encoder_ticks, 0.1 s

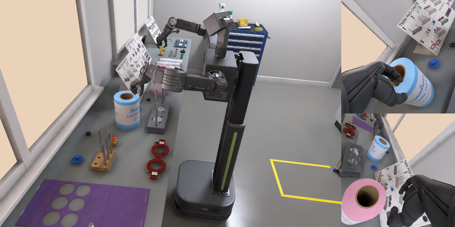R joints 2 101 11 96 125 -72 -38, 444 -420 1136, 0 0 -100, 70 71 0, 20, tips 14 16 91, 14 61 91, 5 36 62, -9 33 56, -18 33 50. L joints 122 48 -121 121 74 -49 56, 497 126 1038, 0 -1 -100, -91 41 0, 23, tips 12 -21 104, 20 -57 105, 6 -57 105, -8 -34 55, -18 -33 50. Torso joints 723. Base. Camera 191 1368 1735, 7 -83 -55, -99 -12 5
2074,3199,2171,3145,3469,1234,1612,20,14,16,91,14,61,91,5,36,62,-9,33,56,-18,33,50,3434,2599,666,3427,2885,1496,2687,23,12,-21,104,20,-57,105,6,-57,105,-8,-34,55,-18,-33,50,723,0,0,2048

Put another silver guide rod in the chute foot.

2072,3200,2171,3144,3469,1235,1611,20,13,16,90,13,61,91,5,36,62,-9,34,55,-18,33,50,3438,2712,636,3321,3002,1530,2416,23,13,-22,105,20,-57,105,6,-57,105,-8,-34,55,-18,-33,49,723,0,0,2048
